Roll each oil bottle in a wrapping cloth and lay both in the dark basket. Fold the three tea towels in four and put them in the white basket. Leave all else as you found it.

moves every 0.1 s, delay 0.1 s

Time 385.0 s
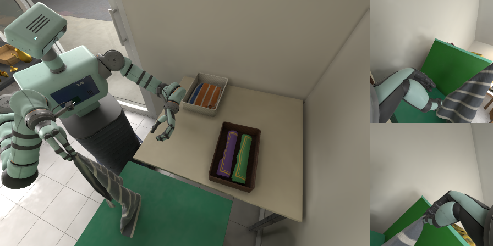C553 R420595305547571447547429447000t513531605i518538604m503542606e348634309 L464635345424531442440500580027t513480604i517441605m503441605e460667444

hold
hold
hold
hold
hold
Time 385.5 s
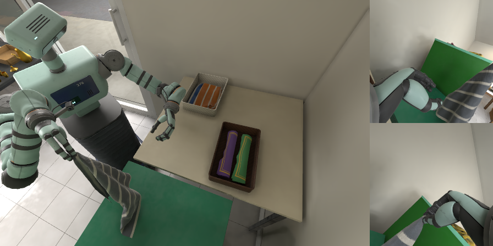C553 R420595305547571447547429447000t513531605i518538604m503542606e348634309 L464635346424531442439500580027t513480604i517441605m503441605e460667444

hold
hold
hold
hold
hold
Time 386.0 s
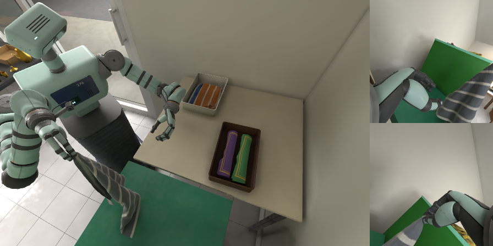C553 R420595305547571447547429447000t513531605i518538604m503542606e348634309 L464635346424531442439500580027t513480604i517441605m503441605e460667444

hold
hold
hold
hold
hold
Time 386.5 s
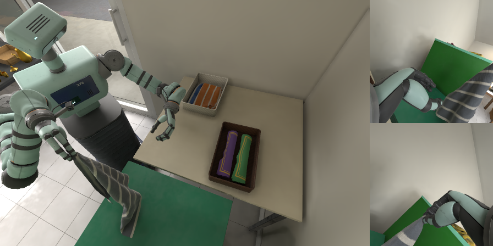C553 R420595305547571447547429447000t513531605i518538604m503542606e348634309 L464635346424531442439500580027t513480604i517441605m503441605e460667444

hold
hold
hold
hold
hold
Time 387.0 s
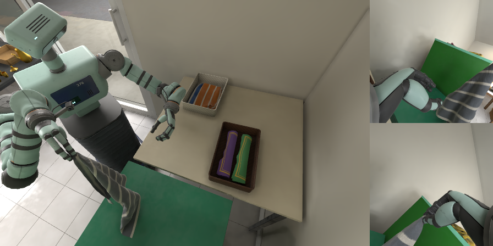C553 R420595305547571447547429447000t513531605i518538604m503542606e348634309 L464635346424531442439500580027t513480604i517441605m503441605e460667444

hold
hold
hold
hold
hold
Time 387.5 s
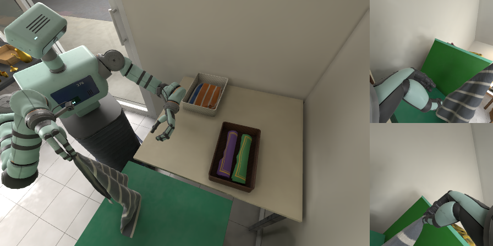C553 R420595305547571447547429447000t513531605i518538604m503542606e348634309 L464635346424531442439500580027t513480604i517441605m503441605e460667444

hold
hold
hold
hold
hold
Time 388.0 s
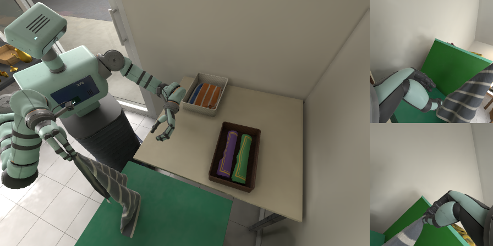C553 R420595305547571447547429447000t513531605i518538604m503542606e348634309 L464635346424531442439500580027t513480604i517441605m503441605e460667444

hold
hold
hold
hold
hold
hold
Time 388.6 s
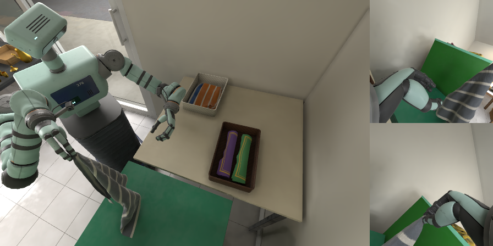C553 R420595305547571447547429447000t513531605i518538604m503542606e348634309 L464635346424531442439500580027t513480604i517441605m503441605e460667444

hold
hold
hold
R502506504501504504500 L501502504500499501500
R506514508502509508500 L503506507499498502500
R508517510501511509500 L505508508498498502500
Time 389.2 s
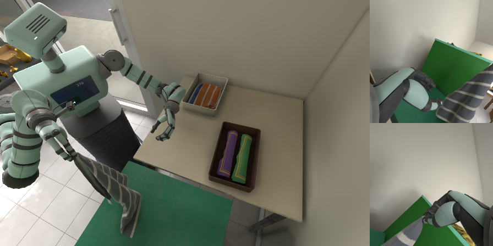C553 R421596306544572447547431445000t513531605i518538604m503542606e350634310 L465636346425531442439500579027t513480604i517441605m503441605e459668445

R508517510501511510500 L504509508e492510503
R507516509501511510500 L503509507499499501500
R506516509501511509500 L503508507498498502500
R506517509501511509500 L503508507498498502500
R507517509501511510500 L503508507499498502500
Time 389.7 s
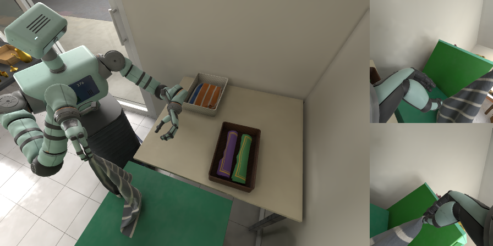C553 R425607310519580442546441434000t513531605i518538604m503541606e365640323 L468641350426526439436500577027t513480604i517441605m503441605e455673448

R507517508501511510500 L503508507499498501500
R507517508501511509500 L503507507498498501500
R506517508501511509500 L503508507498498502500
R505516508501510509500 L503507506499498502500
R503509505501506505500 L501504504
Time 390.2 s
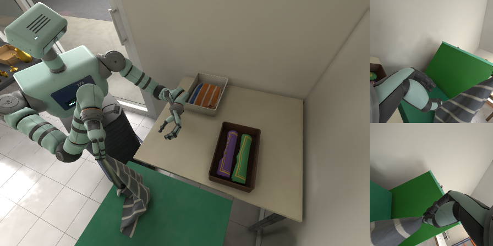C553 R428617315492582443541451423000t513531605i518538604m504541606e375646339 L470646354427522435434500575027t513480604i517441605m503441605e452677452

R500502502500502501500
hold
R498498499500500500500
hold
hold
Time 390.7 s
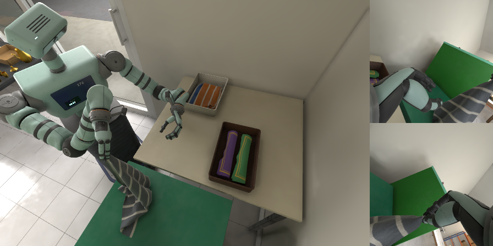C553 R429620316484582445539453420000t513531605i518538604m504541606e377646343 L471648354428521434433500574027t513480604i517441605m503441605e451678453

hold
B499500504
B495501515
L499498501 B489502530
B483503544
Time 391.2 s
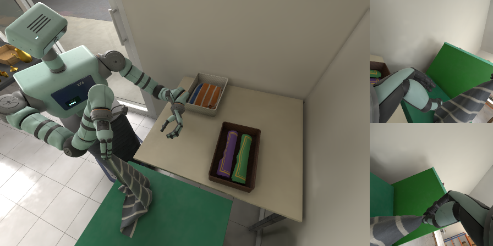C553 R431620318485582445540454421000t513531605i518538604m504541606e378646345 L472648357429521433431499573027t513480604i517441605m503441605e450678456

B478504556
B475505564
B474504568
Rt508535477i495476484m501489493 B475504568
B476504565
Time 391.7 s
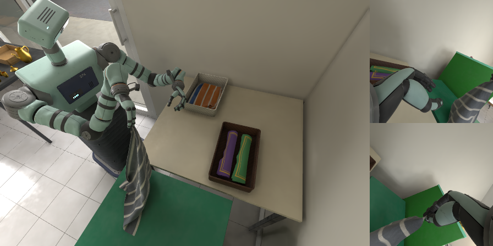C553 R447620351498582442556453432000t510538603i518538604m504537604e389646365 L478648398445521419417500556027t513480604i517441605m503441605e435678488

Rt508533478 B479504557
B483503545
B488502531
B494501515
hold
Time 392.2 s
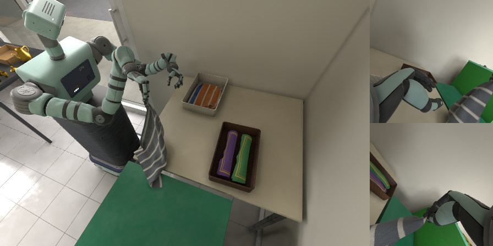C553 R454620381509582443568453444000t511539603i518537604m503537604e395646383 L476648434462521410408500539027t513480604i517441605m503441605e417678514

hold
hold
hold
hold
hold
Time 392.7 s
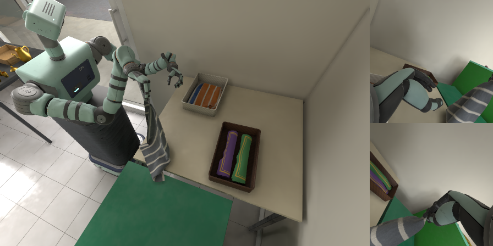C553 R455620381509582443569454444000t511539603i518537604m503537604e396646384 L476648434462521410408500539027t513480604i517441605m503441605e416678515

hold
hold
hold
hold
hold
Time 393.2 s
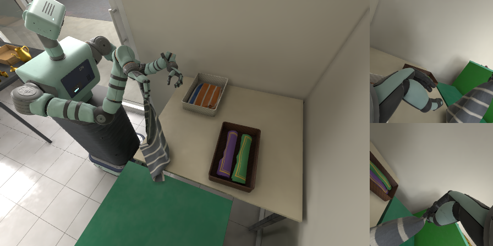C553 R455620381509582443569454444000t511539603i518537604m503537604e395646384 L476648434462521410408500539027t513480604i517441605m503441605e416678515

hold
hold
hold
hold
hold
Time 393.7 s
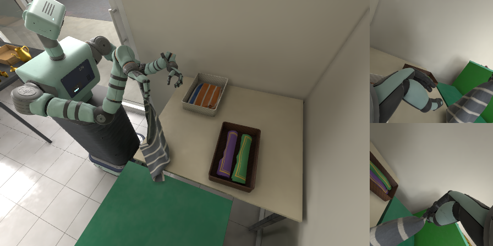C553 R455620381509582443569454444000t511539603i518537604m503537604e396646384 L476648434462521410408500539027t513480604i517441605m503441605e416678515

hold
hold
hold
hold
Ri495477485
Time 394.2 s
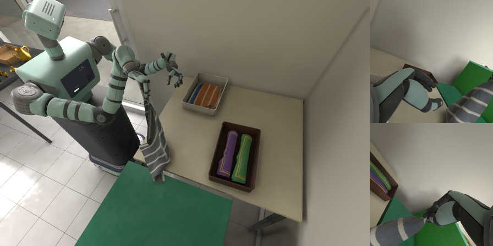C553 R455620381509582443569453444000t511539603i518537604m503537604e396646384 L476648434462521410408500539027t513480604i517441605m503441605e416678515

hold
hold
hold
hold
hold
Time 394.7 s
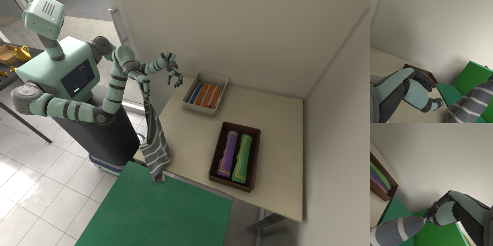C553 R455620381509582443569454444000t511539603i518537604m503537604e396646384 L476648434462521410408500539027t513480604i517441605m503441605e416678515

hold
hold
hold
hold
hold
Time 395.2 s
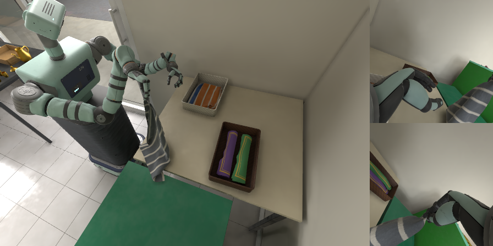C553 R455620381509582443569454444000t511539603i518537604m503537604e396646384 L476648434462521410408500539027t513480604i517441605m503441605e416678515

hold
hold
hold
R503498501 L496498493500496500500t500504500i500496500m500496500
R508498501 L494499487499492500500t500509500i500491500m500490500
R510498501 L493499485499491500500t500512500i500488500m500487500
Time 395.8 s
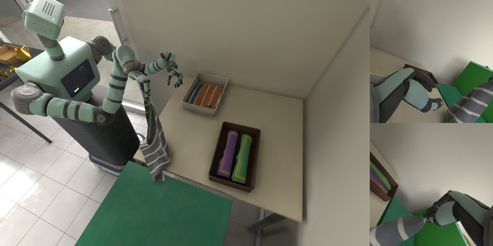C553 R455620382509582443569454444000t511539603i518537604m503537604e396646384 L476648433464521409407500536028t513481604i517440605m503440605e415678514

R510499502 L493498485499490500500
R510499502 L494498485499490500500t500506500
R510498501 L494499485499491500500
R510498501 L493499485499491500500
R510499502 L493498485499490499500
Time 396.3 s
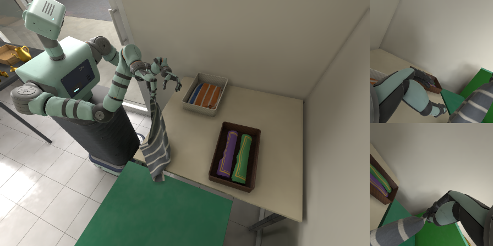C553 R462620383509582443569454444000t511539603i518537604m503537604e398640383 L473648425481519404402500519052t513493604i517429605m503428605e410684508

R509498502 L493498485499490500500
R509498501 L494499484499491500500
R510498502 L494499484499491500500
R510498502 L493498485499490500500e490505481
R510498502 L493498485499490500500e493503486
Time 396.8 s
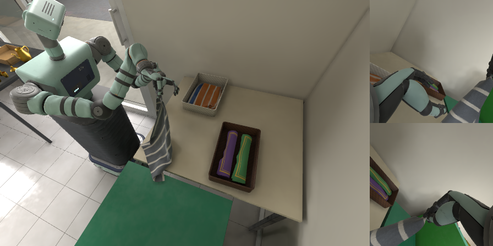C553 R468620384509582443569454444000t511539603i518537604m503537604e399634383 L471648417499517401400500501053t513494604i517428605m503428605e403689495

R510499502 L494499485499490500500e493502485
R510498501 L494499485499491500500e492502484
R509498501 L493498484499491500500e492501483
R509499502 L493498484499490499500e493500483
R509498502 L494499485499491499500e494500484
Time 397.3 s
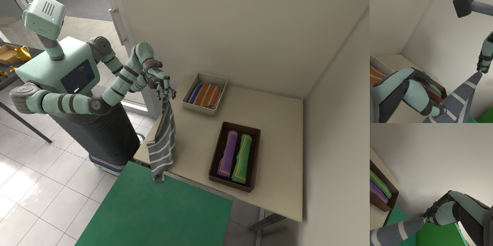C553 R475620385509582443569454444000t511539603i518537604m503537604e400628384 L469648408517515403402500483053t513494604i517428605m503428605e398690486

R505498501 L496499491500495500500e497499490
Le500499496
L499498500
hold
hold
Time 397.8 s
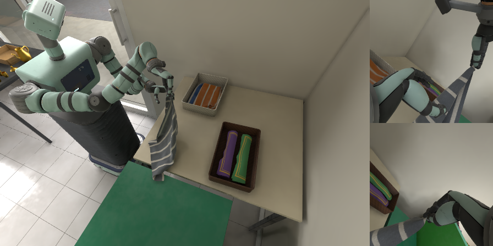C553 R478620385509582443569454444000t511539603i518537604m503537604e401624385 L468648404525514404403500474053t513494604i517428605m503428605e395691482

hold
hold
L499499501
hold
L499498500
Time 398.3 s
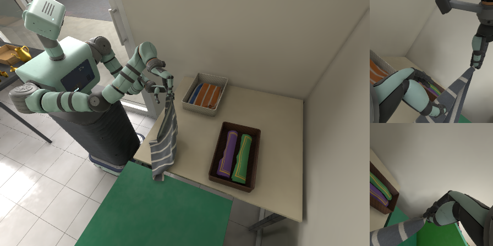C553 R478620385509582443569454444000t511539603i518537604m503537604e401624385 L468648405525514404403500474053t513494604i517428605m503428605e396691482

hold
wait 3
Re500495497
Re501489492
Re501482487
Re500477486
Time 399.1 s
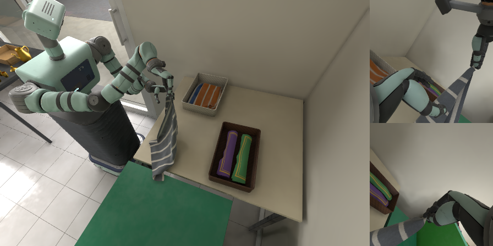C553 R478620385509582443569453444000t511539603i518537604m503537604e401622383 L468648405525514404403500474053t513494604i517428605m503428605e396690482

Re499474488
R498497500e498472491
Re497470493
Re496468496
Re495469499
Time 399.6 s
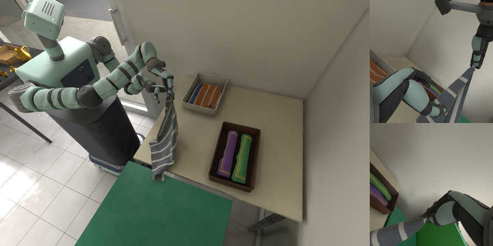C553 R478620385509581443569453444000t511539603i518537604m503537604e400608377 L468648405525514404403500474053t513494604i517428605m503428605e396691482

Re494468503
R499498504e496477509 L501501506e507499512
R501497513e500492518 L505507516502501500500e517497532
R503498520 L508511524503502501500e519496541
R503498521 L508512526503502501500e513496537
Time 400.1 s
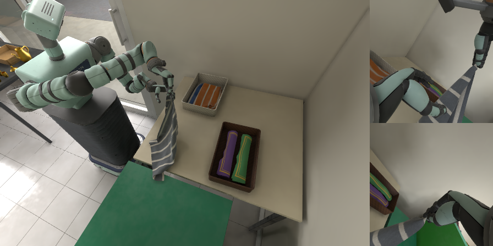C553 R479620387509582443569453444000t511539603i518537604m503537604e398595380 L469650408525516404403500475053t513494604i517428605m503428605e399690489

R501497519 L507511523503502501500
R498498516 L505510521504503501500
R496498513 L504508519504503500500
R495498511 L504508517503502500500
R494498510 L504508516503502501500
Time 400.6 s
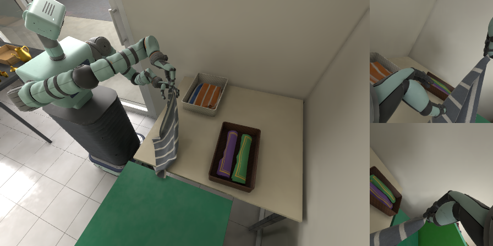C553 R480619397509582443569454444000t511539603i518537604m503537604e399597391 L473657420520522404402500479053t513494604i517428605m503428605e403688506

R492497508e498496504 L503507515503502501500
R490498508e497493502 L501506514503501500500
R488498508e498496500 L500506513502501500500
R487498508 L500506513502502500500
R486498508 L500505512503502500500
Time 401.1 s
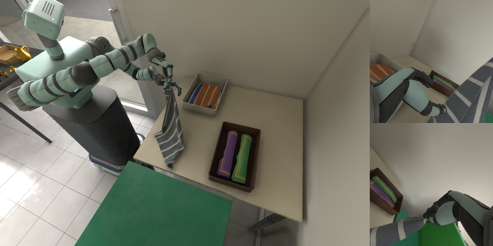C553 R476619403509582443569453444000t511539603i518537604m503537604e398594392 L475662429517527405402500482053t513494604i517428605m503428605e403686517

R484497508 L499505512
R482497508 L498505511502501501500
R480498508 L498504510503502501500
R480498509 L497503509503502500500
R479497509e494485502 L496503508502501500500
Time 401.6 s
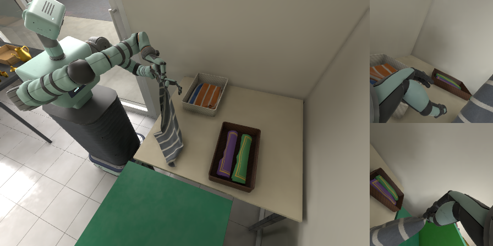C553 R468619408510582443569453444000t511539603i518537604m503537604e397590390 L475666436514531406401500486053t513494604i517428605m503428605e402682526

R477498509 L496502507502501500500
R482498506 L496501505502501500500
R491497503 L497499502501501500500
R497498500501500500500
hold
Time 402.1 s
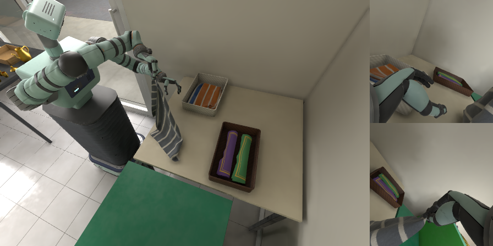C553 R460618412509582443569453444000t511539603i518537604m503537604e394583391 L474667439512534407401500488053t513494604i517428605m503428605e402681530

hold
hold
hold
hold
hold
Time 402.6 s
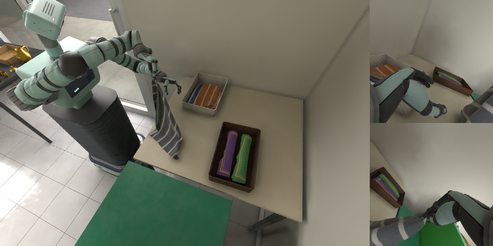C553 R460618412509582443569454444000t511539603i518537604m503537604e394583391 L474667439512534407401500488053t513494604i517428605m503428605e402681530

hold
hold
hold
hold
hold
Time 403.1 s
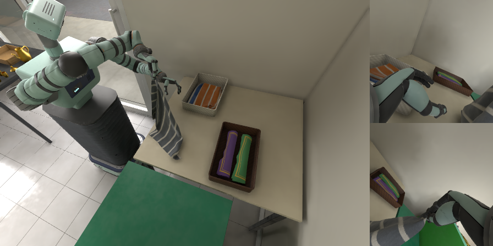C553 R460618412509582443569454444000t511539603i518537604m503537604e394583391 L474667439512534407401500488053t513494604i517428605m503428605e402681530

hold
hold
hold
hold
hold
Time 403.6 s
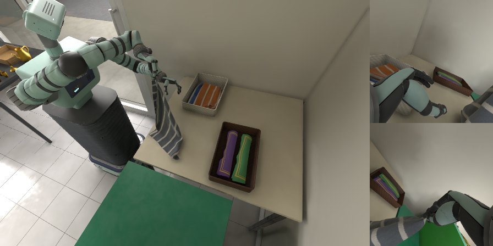C553 R460618412509582443569454444000t511539603i518537604m503537604e394583391 L474667439512534407401500488053t513494604i517428605m503428605e402681530

hold
hold
hold
hold
hold
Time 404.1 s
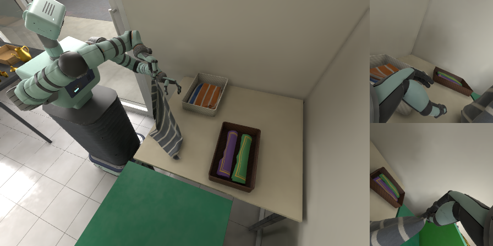C553 R460618412509582443569454444000t511539603i518537604m503537604e394583391 L474667439512534407401500488053t513494604i517428605m503428605e402681530

hold
hold
hold
hold
hold
